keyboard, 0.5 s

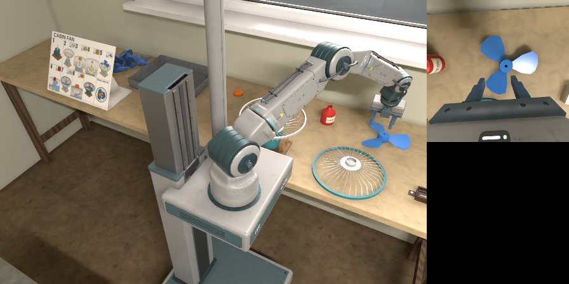R 615 887 1075, 7 98 16, 89 1 -46, 58. Base. Camera 1753, -3 66 75, 100 5 0

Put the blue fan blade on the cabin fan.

> d22 f36 w5
